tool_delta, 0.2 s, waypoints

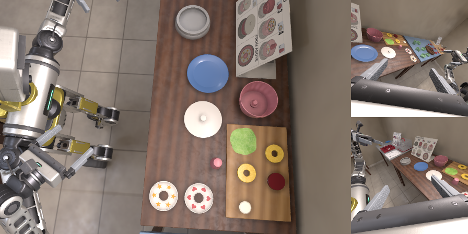R -293 688 106, 52 43 74, 83 -4 -56, 110. L -239 675 551, 52 37 -77, -68 -36 -64, 110. Base. Camera 1109, -1 97 25, 100 1 0

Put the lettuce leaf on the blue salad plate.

R500500499 L500500499 B559506627
